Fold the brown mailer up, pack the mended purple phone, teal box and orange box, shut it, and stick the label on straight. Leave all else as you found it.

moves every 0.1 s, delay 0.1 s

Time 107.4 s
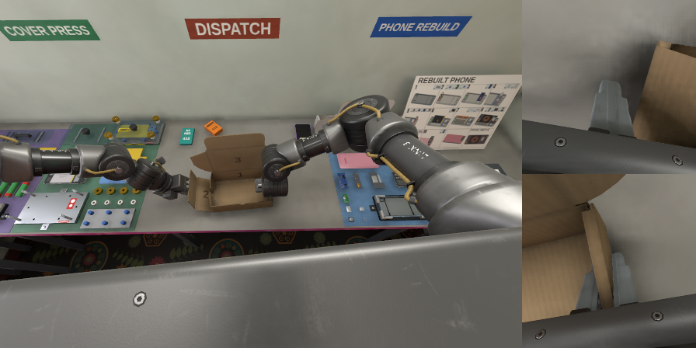C560 R508681343496589546600500509009e561587333 L435679332533593515594466504000e369573298 E494560

L517486503503500498500e501495503
L512481504504500497514
L511483506509501495500
L513485507514502493527
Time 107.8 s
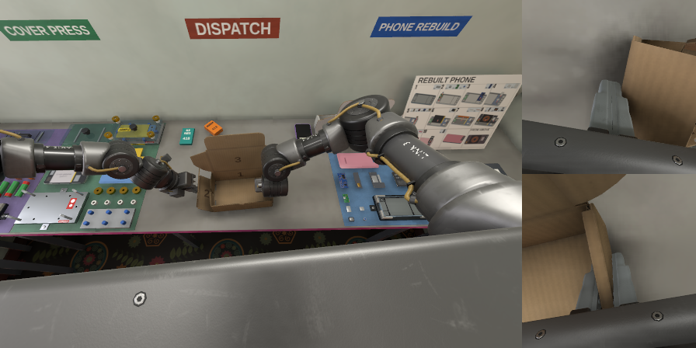C560 R508681343496589546600500509009e561587333 L442673333536591519593463502006e371572300 E494560

L512485507517504490500
L510481508517505488513
L519484510516504489500
L531492511515503493509
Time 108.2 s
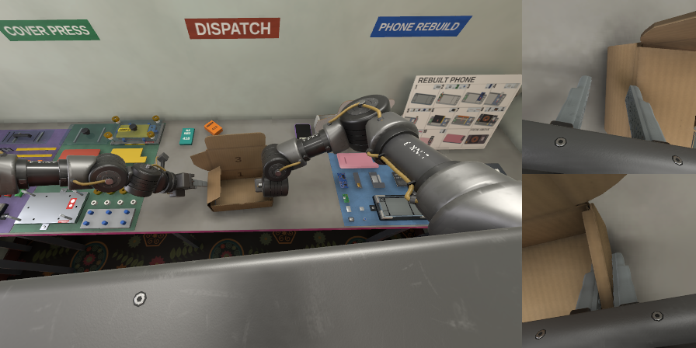C560 R508681343496589546600500509009e561587333 L446667335548580536587452489040e365574293 E494560

L535503510511498504500
L529509509507493514503e534515529
L520513506503489520500e542508538
L512514503500489520500
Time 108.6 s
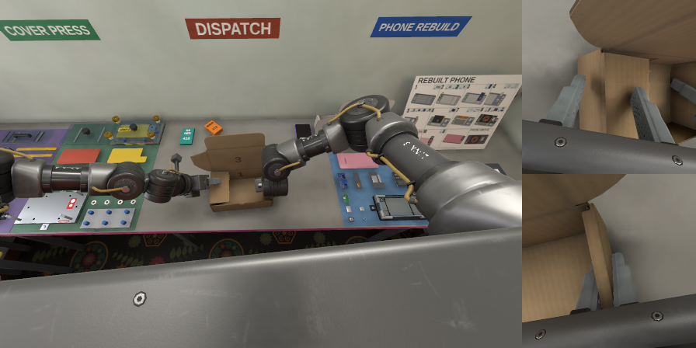C560 R508681343496589546600500508009e561587333 L458667338541578548591461486052e370581296 E494560

L504510502500492513500
L501505502500497506500
hold
hold
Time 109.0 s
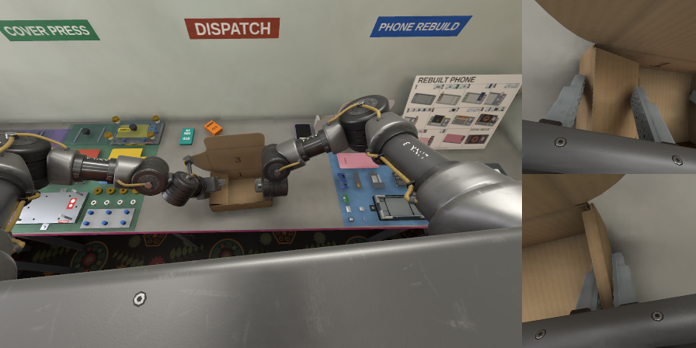C560 R508681343496589546600500508009e561587333 L460670339525582551597475494052e382582305 E494560

hold
hold
L499509501498496506495
L498517501498493513490
L497520501498490519482e556510528
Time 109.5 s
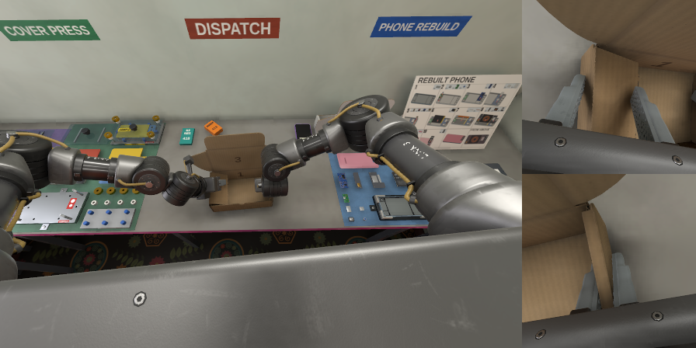C560 R508681343496589546600500508009e561587333 L459671339522583551597477495051e384582307 E494560

L495519501498489522490e567515527
L495514501498491521494
L493509501497496519488e554511514
L493506500497499513500e534502510
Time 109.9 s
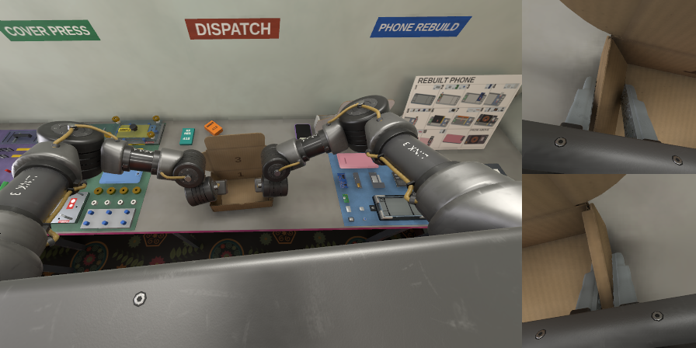C560 R508681343496589546600500508009e560587333 L457677339493586551600503508029e405587316 E494560

L495504500498499507490
L496503501499499503500
L497502501500499501491e505496503
L497501501e506495504
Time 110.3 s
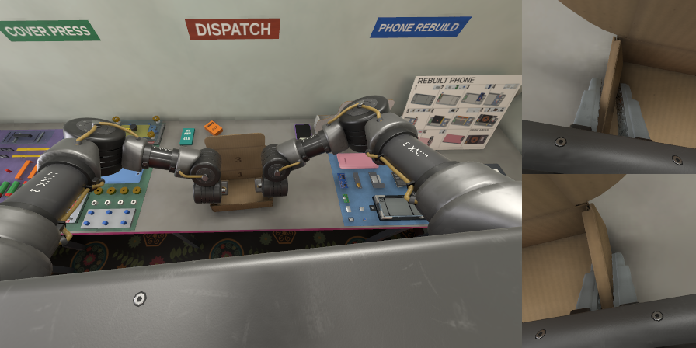C560 R508682343496589546600500508009e561587333 L455677338485586549599513509018e413587318 E494560

L497500501500499502492
L499501502500499498500
L500502502501499491500
L500503503501499490500
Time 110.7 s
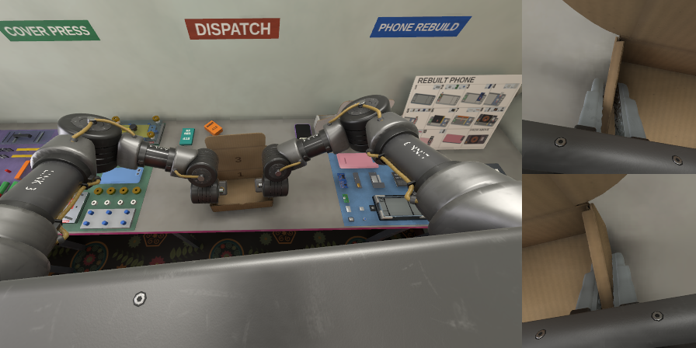C560 R508682343495589546600501509009e561587333 L455676338488586549599509508013e410585318 E494560

L500502503501499495500
hold
hold
hold
